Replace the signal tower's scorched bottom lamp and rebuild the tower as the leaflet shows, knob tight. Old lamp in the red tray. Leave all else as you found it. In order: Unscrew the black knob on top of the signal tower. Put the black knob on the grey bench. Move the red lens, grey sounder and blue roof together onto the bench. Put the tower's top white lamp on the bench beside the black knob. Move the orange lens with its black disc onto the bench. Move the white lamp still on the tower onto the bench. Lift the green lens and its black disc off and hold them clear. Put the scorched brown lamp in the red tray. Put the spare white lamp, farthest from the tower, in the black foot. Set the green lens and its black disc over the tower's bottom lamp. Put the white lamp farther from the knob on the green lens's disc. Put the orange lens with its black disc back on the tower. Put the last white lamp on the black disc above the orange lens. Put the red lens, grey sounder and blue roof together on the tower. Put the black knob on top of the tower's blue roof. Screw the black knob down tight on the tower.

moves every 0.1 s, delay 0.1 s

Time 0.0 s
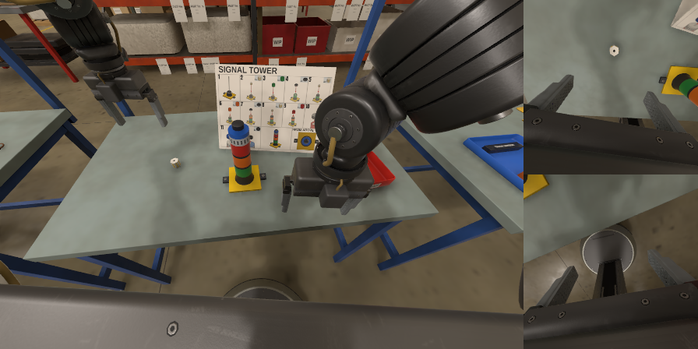C551 R528584293500600500600500496110e586500310 L418574352500600500600500496110e389495297

hold
R500498500 L500498500
R500493500e500494500 L500494500e500494500
R500487500e500487501 L500487500e500487500
R500482500e500481501 L500481500e500481500
R500478499e500478499 L500477499e500478500
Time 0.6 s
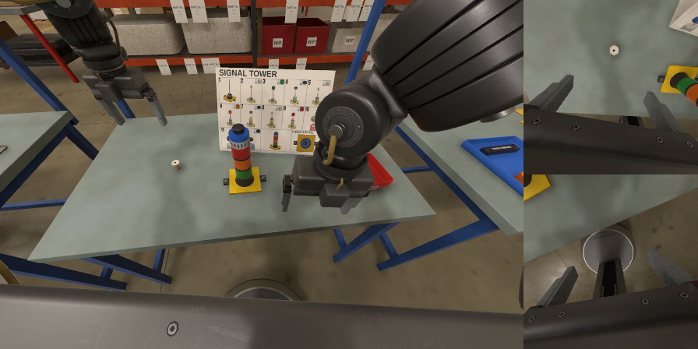C552 R528583293500600500600500496110e586500310 L418574352500600500600500496110e389496297

R500473499e502475497 L500473499e502476499
R500475500e502477498 L500475500e502477499
R500479500e500480500 L501479500e501479500
R501480500e500480500 L501480500e500480500
R500481500e500480501 L500481500e499481500
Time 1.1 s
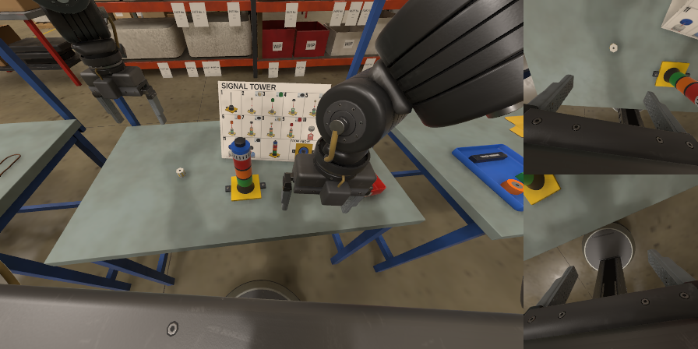C551 R528582293500600500600500496110e587498309 L418572352500600500600500496110e390494297

R500481500e500481501 L499481500e499481500
R500480500e500480500 L500480500e500480500
R500479500e500479500 L500479500e500479500
R500479500e500479500 L500478500e500479500
R500480500e500480500 L500480500e500480500
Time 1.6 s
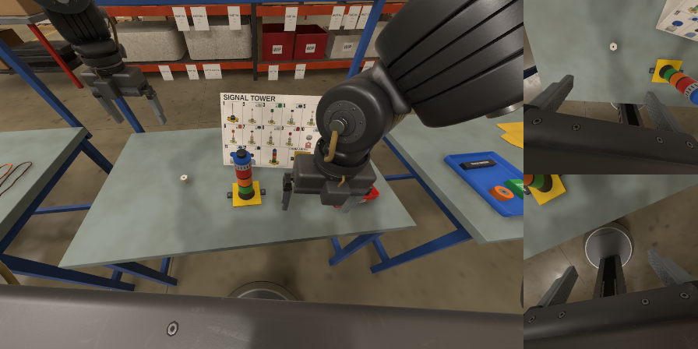C551 R528582293500600500600500496110e587500309 L418572352500600500600500496110e390495297

R500481499e500480500 L500481500e500480500
R500481499e500481500 L500481499e500480500
R500481500e500481501 L501480499e500481500
R500483500e499482502 L501482500e499482501
R501487500e498484504 L500487500e498484502
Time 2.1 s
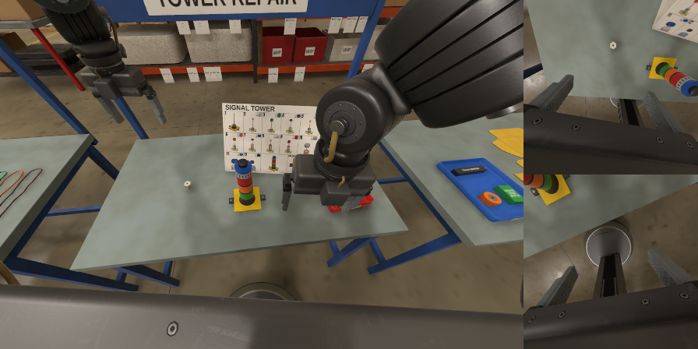C551 R528582293500600500600500496110e587500309 L418572352500600500600500496110e390495297

R500493500 L500494500
hold
hold
hold
hold
hold
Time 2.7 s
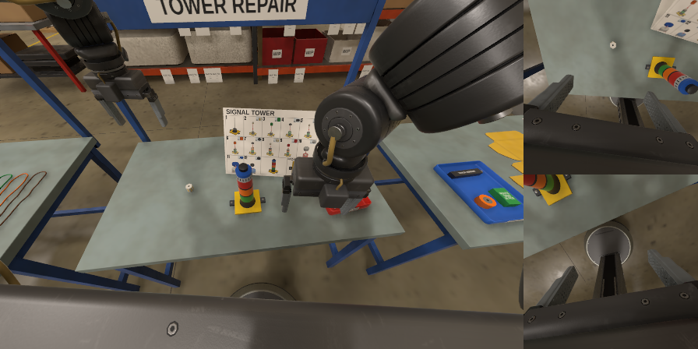C552 R528584293500600500600500496110e586499310 L418574352500600500600500496110e389495297

B500500496
B500500489
R501500500 B500500480
B500500473
B500500467
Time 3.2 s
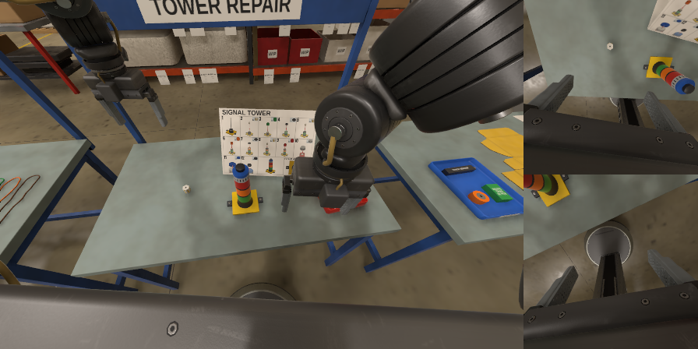C551 R528583293500600500600500496110e587499310 L418574352500600500600500496110e390495297

B500500460
L501500500 B500500453
B500500447
B500500442
L501499501 B500500437
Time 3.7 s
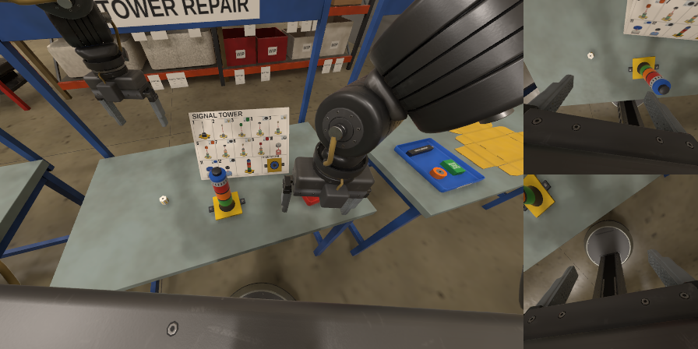C551 R528584293500600500600500496110e588500308 L419574352500600500600500496110e391495300

B500500432
R502500499 B500500428
L501499499 B500500423
B500500423
B500500419
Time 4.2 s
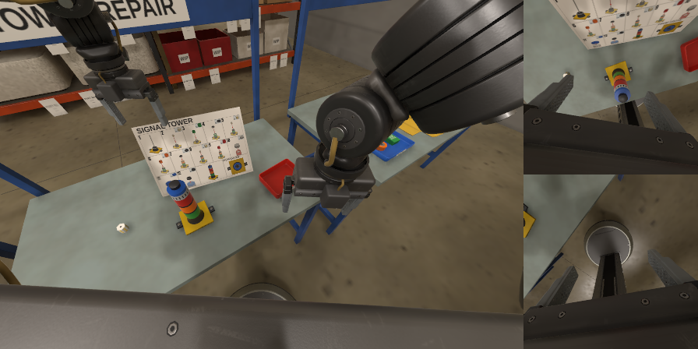C552 R528584293500600500600500496110e587500310 L419574352500600500600500496110e390495297

B500500419
L500500500 B500500417
B500500417
B500500418
B500500418
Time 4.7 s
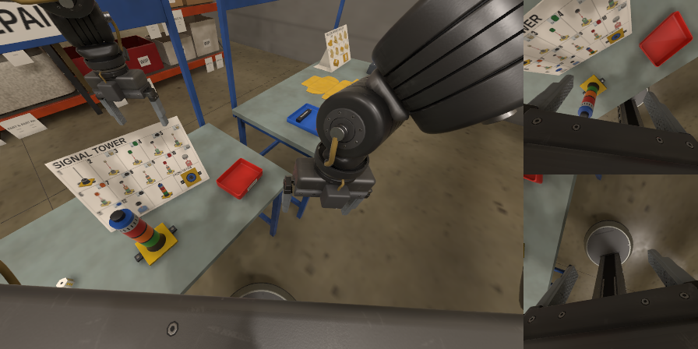C552 R528584293500600500600500496110e587500309 L419574353500600500600500496110e390495297

B500500421
B500500425
B500500428
B500500431
B500500435
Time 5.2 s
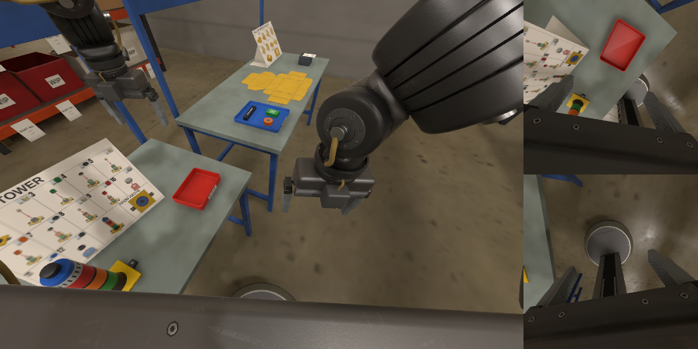C552 R528584293500600500600500496110e589500307 L419574353500600500600500496110e392495300

L500500499 B500500441
R499499500 B500500445
B500500452
L499499499 B500500458
B500500465
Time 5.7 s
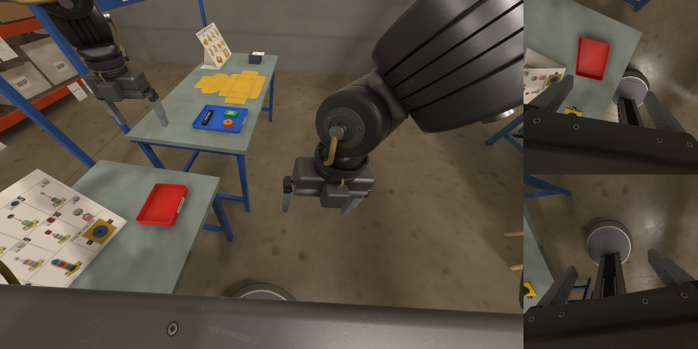C551 R528583293500600500600500496110e586499310 L419574352500600500600500496110e390495297

B500500472
L499500500 B500500480
R499500500 B500500486
L498500499
B505500499
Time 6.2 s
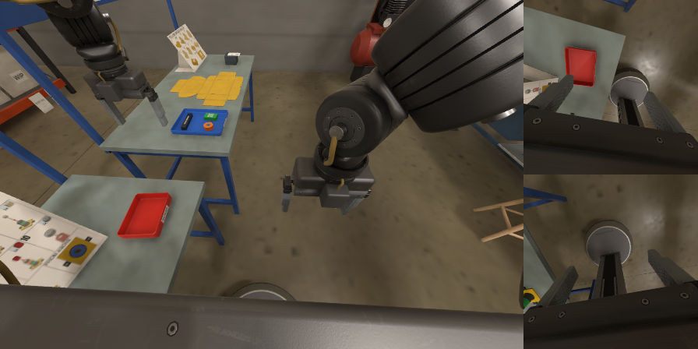C551 R528583293500600500600500496110e587499309 L418574352500600500600500496110e390495298

B515500501
B527500501
B538500500
B548500500
B556500500
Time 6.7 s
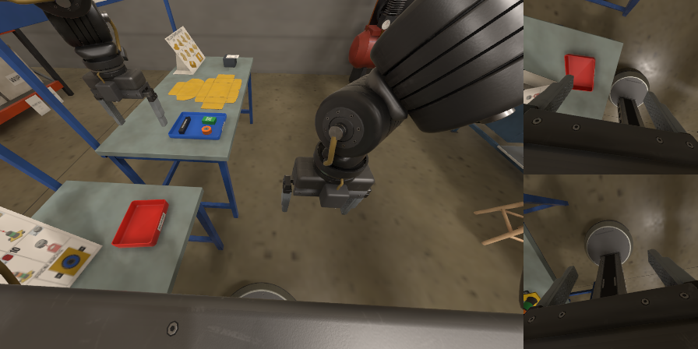C551 R528583293500600500600500496110e586500311 L418573352500600501600500496110e390495298

B560500501
B563500501
B562500500
B560500500
B554500500
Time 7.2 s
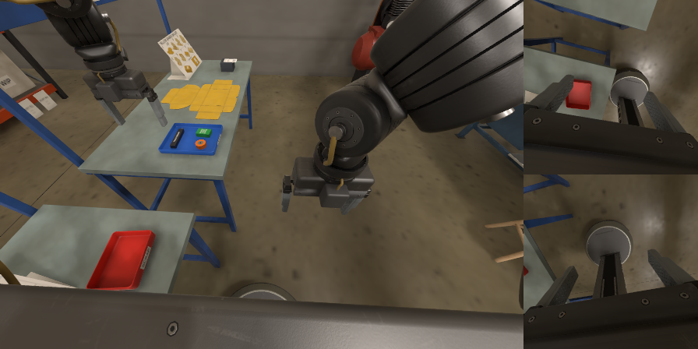C551 R528583293500600500600500496110e587499313 L418574352500600500600500496110e390495301

B547500500
B538500500
B526500500
B514500500
B504500501
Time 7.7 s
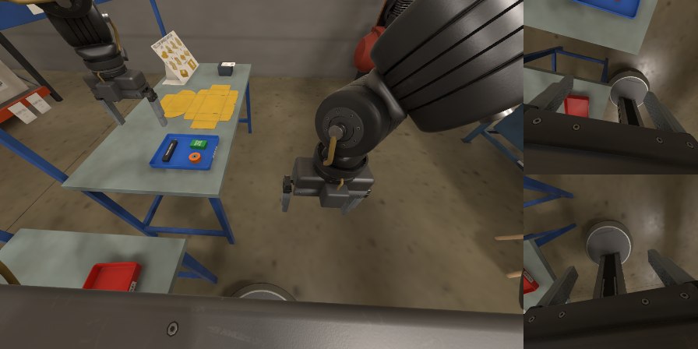C552 R528584292500600499600500496110e586499308 L418574352500600500600500496110e389494296

B500500505
B499500512
B499500519
B500500524
R498500501 L498501501 B500500530
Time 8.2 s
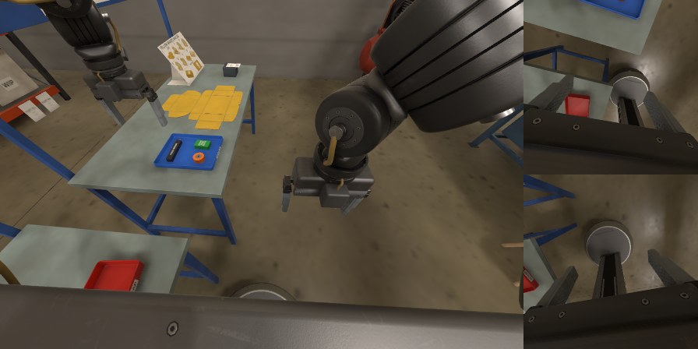C551 R528583293500600500600500496110e586500310 L418573352500600500600500496110e389495297

R499500500 B500500536
B500500541
B500500546
L500500499 B500500551
B500500556
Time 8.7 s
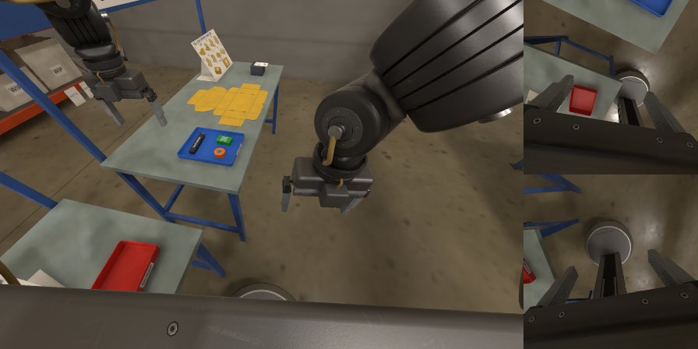C551 R528584293500600500600500496110e586500310 L418574352500600500600500496110e389495297

R499500500 L499500500 B500500561
B500500564
B500500568
B500500572
L500500499 B500500574
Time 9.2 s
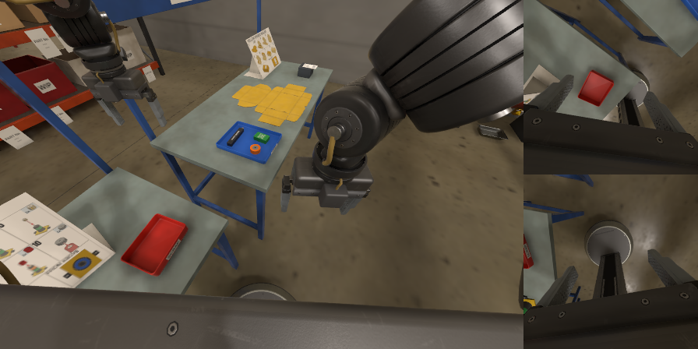C552 R528584293500600500600500496110e583500312 L418574352500600500600500496110e387495294

B500500578
B500500580
B500500581
B500500583
B500500583
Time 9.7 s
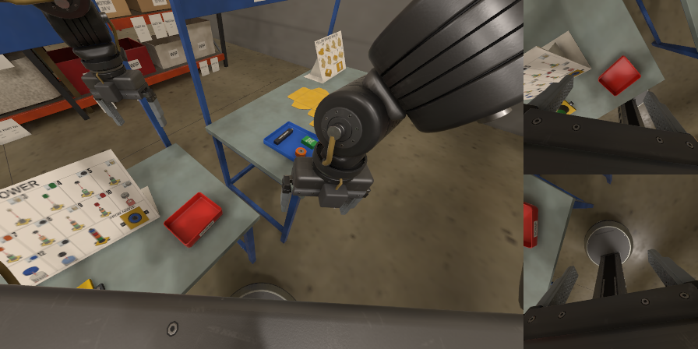C552 R528584293500600500600500496110e586500310 L418574352500600500600500496110e389495297

L500499499 B500500585
B500500584
B500500584
B500500583
B500500581
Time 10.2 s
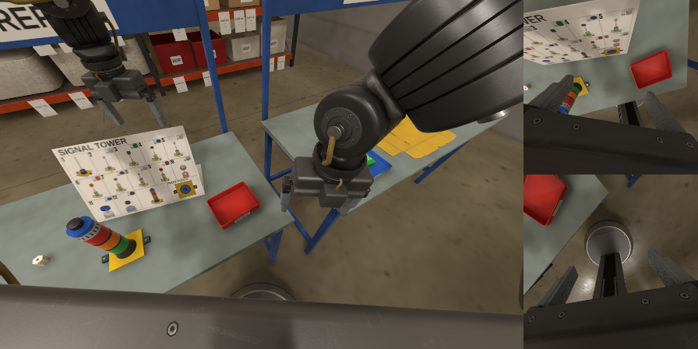C552 R528584293500600500600500496110e586500310 L418574352500600500600500496110e389495297

B500500580
B500500577
B500500575
B500500572
B500500568
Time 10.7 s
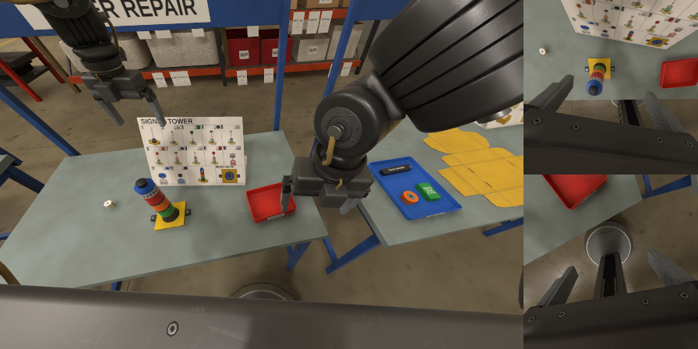C552 R528584293500600500600500496110e583500312 L418574352500600500600500496110e387495293

L501500500 B500500565
B500500561
B500500556
B500500551
B500500545
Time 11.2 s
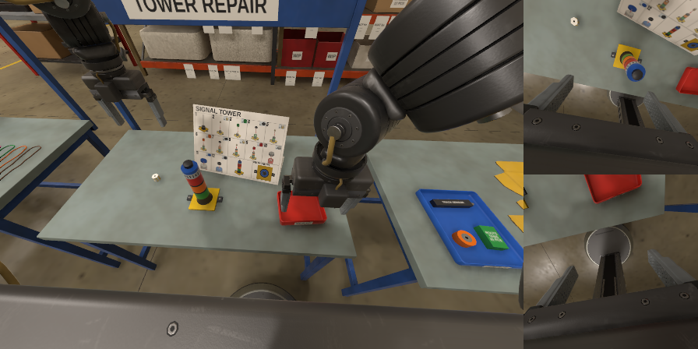C551 R528584293500600500600500496110e586500310 L418574352500600500600500496110e389495297

B500500541
B500500535
L502500500 B500500529
B500500523
R501500500 B500500518
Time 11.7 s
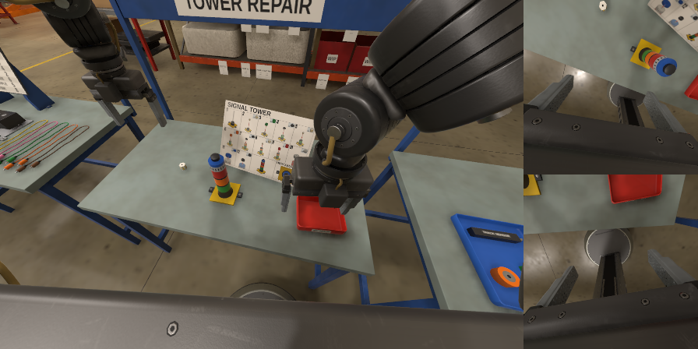C551 R528584293500600500600500496110e586500310 L418574352500600500600500496110e389495297

R502500500 L501499501 B500500512
B500500505
hold
L501500500
hold
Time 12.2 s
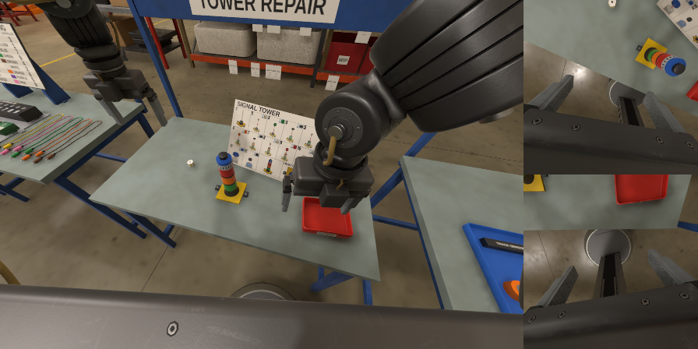C551 R528584293500600500600500496110e586500310 L418574352500600500600500496110e390495297

hold
R500500500500522500470e500487491 L495503495502502500460
R500500500500545500500 L489507489504504500460
R499499499500552500500e500492493 L481511481506507499460
R499499499500553500500 L473515475509510498460
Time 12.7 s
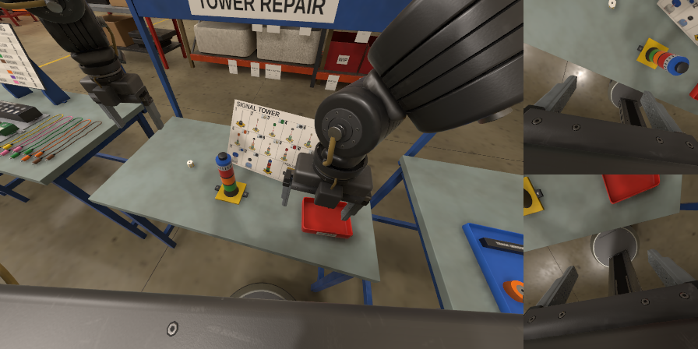C552 R528584293500600500593500464107e586496307 L416576350500600503600500493093e385496294

R499499499500553500500 L468519470511512498471
R499500499500552500500e500495497 L466520467511513498500
R500500500500553500500 L467520467511513497500e449536447
R501500500500553500500 L468520467511513496500e453546443
R501500500500549500500 L470519468510512496500e459556444
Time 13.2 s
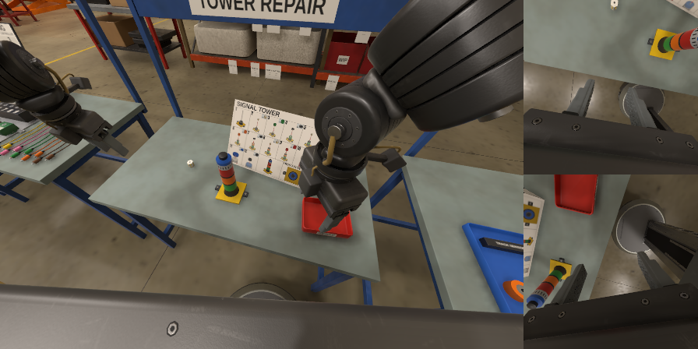C551 R528584293500600500519500402080e586494305 L400585334507597522596500471050e358510270

R500500500500545500500 L472518470509511497500
R500500500500534500500 L478514478507508498500e477569465
R500500500500519500500 L486509487503504499500e491541482
R501500501500510500500 L494503494501502500500e497516491
R502500501500507500500 L499501496500502500500e499506495
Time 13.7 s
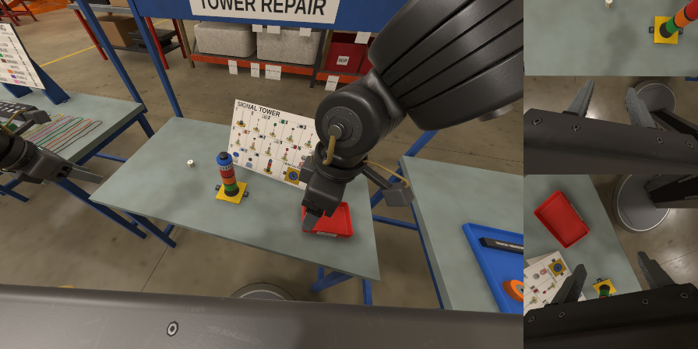C551 R528583293500600500452500413080e587493305 L387594321518592535589500455050e343543249

R502500500500507500500 L500502497500502500500e499494491
R500500499500507500500 L497503496501502500500e501482485
R499500499500506500500 L494503494501502499500e501477478
R499500499500506500500 L493502493501501498500e502478477
R500500500500507500500 L494502494502501499500
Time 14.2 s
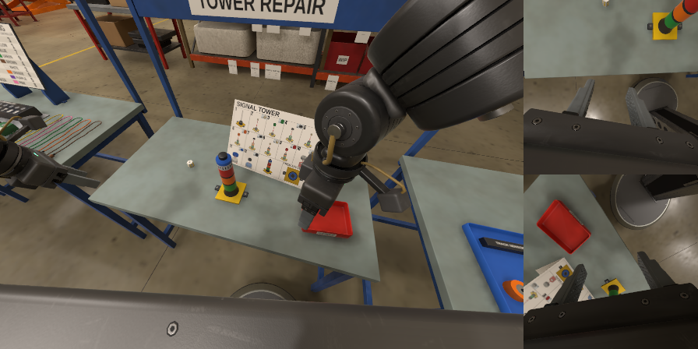C551 R528583293500600500440500420080e586492304 L386595319520591535587500451050e343538242

R501500501501507500500 L496502495
R501500500500507500500 L496503495501502499500
R501500500500507500500 L496502496501502499500
R500500500500507500500 L496502496502502499500
R500500500500507500500 L496503495
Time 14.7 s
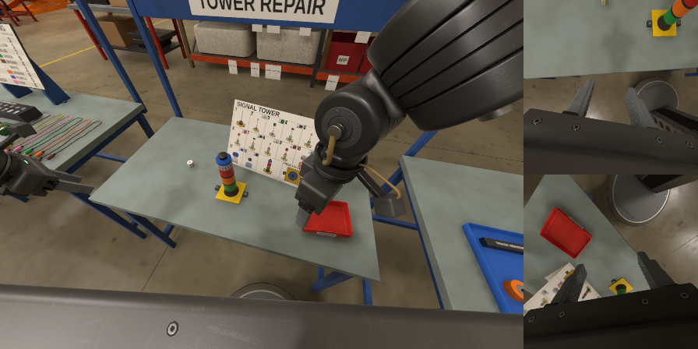C551 R528584293500600500430500428080e586492304 L383597316522590537586500449050e344532233

R500500500500507500500 L496503495501502499500
R500500500500516500500 L491506490503504498500
R500500500500531500500e499496496 L481512480506508496500
R500500499500543500500 L473515470508511494500
R500499498500549500500 L469517465509512493500
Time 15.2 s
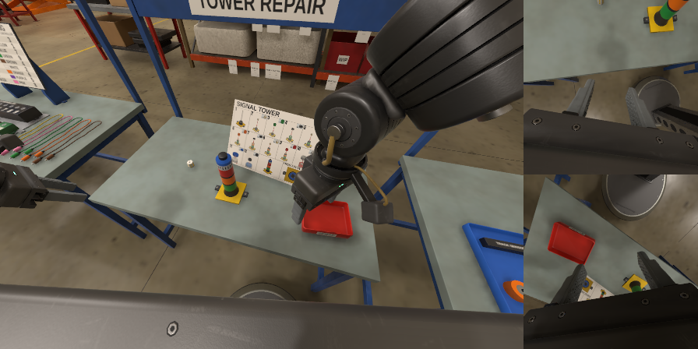C552 R528584293500600500412500452080e586491303 L378600310529587540582500442050e346527222

R500499499500552500500e499495496 L471519466509513492500
R500500501500552500500 L481518472507515493500
R500501501500552500500 L495514482504516496500
R501501501500553500500 L517506499500515500500
R501500501500554500500e498495495 L535498514497512504500
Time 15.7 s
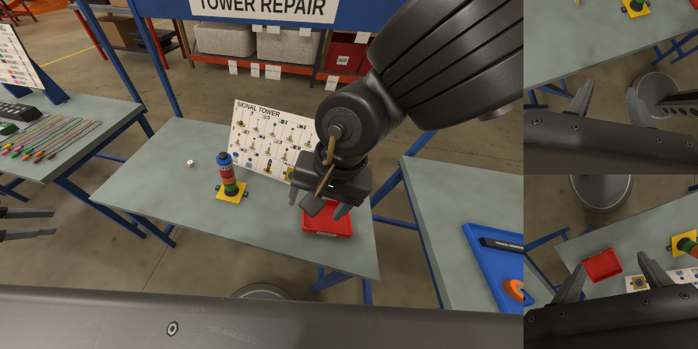C551 R528584293500600500411500545080e586490302 L367609295550577541563500423050e350526210

R501500500500553500500 L544493523495509507500
R500501501500546500500 L545491526495507508500
R497503506499528502500 L545490527495506507500
R494507513499511504500 L543491527496506507500
R491511520499506505500 L542492526496506507500
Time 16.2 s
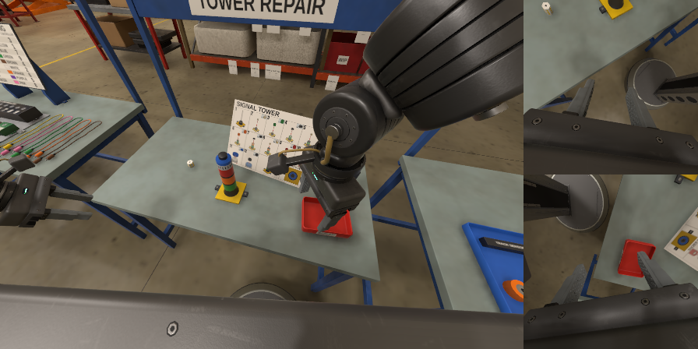C551 R527584294499600500474500597080e585489302 L388606307547584526549500413050e345531228

R489513524499506506500 L538492524496505507500
R491512520499506506500e503512508 L527494518498503505500e504550559
R494508514499504504500e505515510 L516496512499502503500e506516536
R495504508500503503500 L513495507499502503500e506500525
R495505508500503503500 L512495505499502502500e504496521
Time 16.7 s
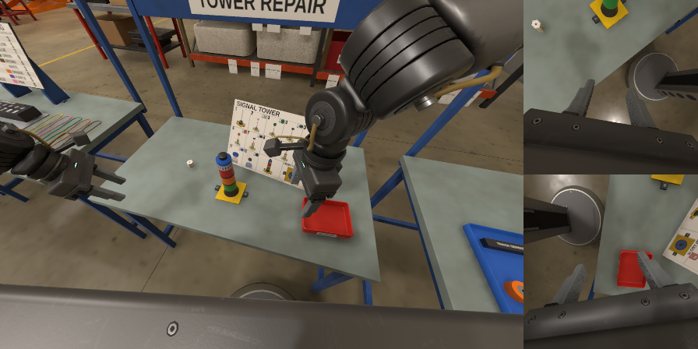C552 R522590304490599498485501599080e588497307 L405603317539590518542500409050e344554256

R496506510500502503500 L512497506499502502500e505495518
R495506511500502503500 L511498508499502502500e504493518
R495506511500503503500 L511498508499502502500e505493518
R494507513500504504500 L514496509499502503500e507490523
R488513523500507507500 L527493516498503505500e517482542
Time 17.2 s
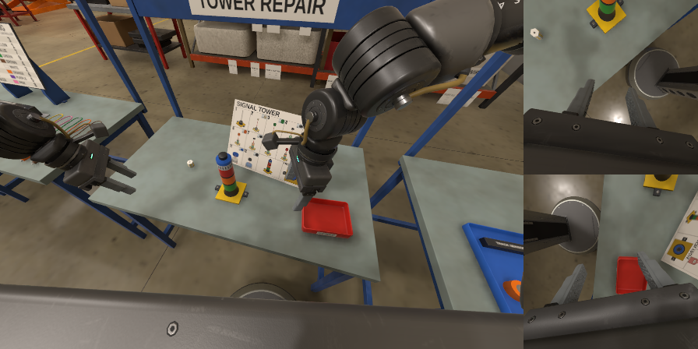C552 R520593309485599498489500599080e589503311 L410601321537592516539500408050e346551267

R483519535500509510500 L539490524497505507500e531472559
R482523542500511511500 L544490529497506509500e539467562
R482523544501511511500 L545490529497506509500e545462556
R482522542502511511500 L544489527498506509500e550458549
R480520539502511511500 L542488526498506508500e555455541
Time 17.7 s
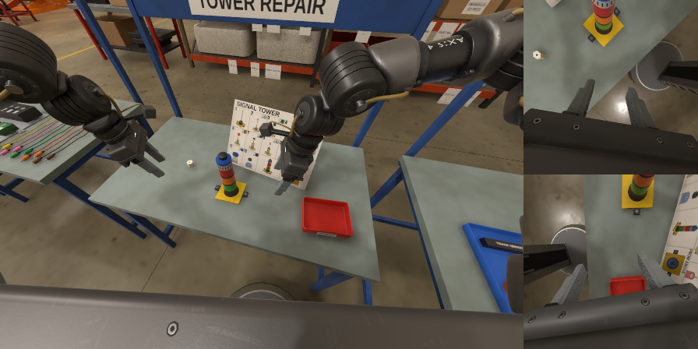C552 R510603327468595502507500600080e591518318 L430596333525597507531499405050e363535295

R480521538502511511500 L542489526498506508500e559455534
R480523536503510510500 L543489527499506509500e565455528
R482526529502507507500 L543490528499506509500e570458522
R483526520502504505500 L542492528499506508500e572464516
R486521510 L537501524499505507500e564482515
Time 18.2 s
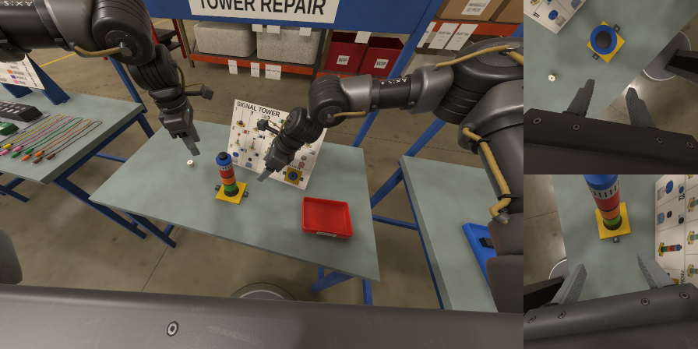C552 R500616347454588511524501597080e589535324 L454591349509600501519500402050e397511314

R490515503501501501500 L529511519500504506500
R494507501 L516519510500502503500
L504519503500506501500
L499512500500525500500
L500503499500544499500
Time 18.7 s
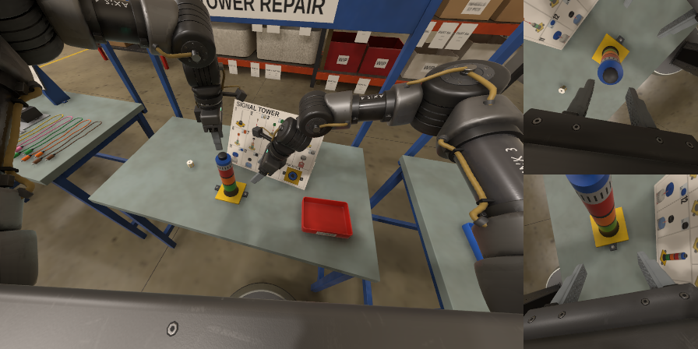C552 R495623350452587513526500597080e585541326 L466595358500600500513500401050e419510321

L501499499500553499500
L501499500501554500500
L500500500501554500500
L499501500500554500500
L499500500500555500500e506489495
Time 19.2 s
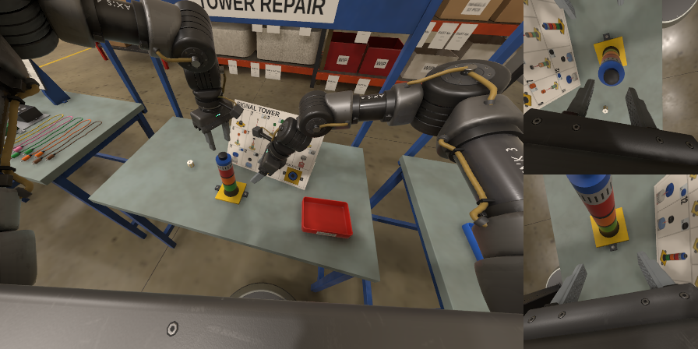C551 R495623350452587513526500597080e585541326 L466597358500600500426500432050e420507320

L500499499500554500500e504494497
L501499499500554500500
L500500500500553500500e501498499
L500500500500554500500e500500500
L500500500500554500500e499501501
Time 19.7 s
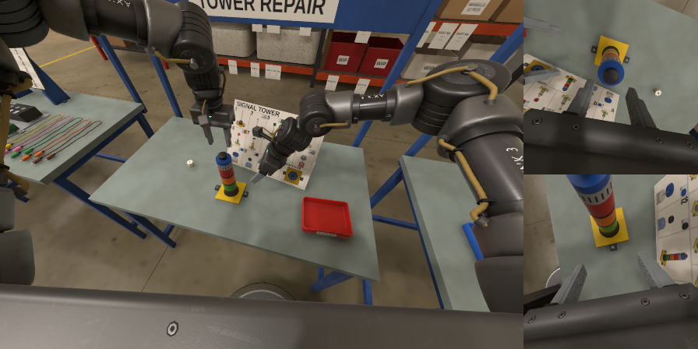C551 R495623350452587513526500597080e585541326 L466597358500600500404500528050e422503319

L500500500500553500500e499501501
L500500500500554500500
L500500500500554500500e500501500
L500499500500554500500e499502501
R500500500 L500500500499554500500e499502501
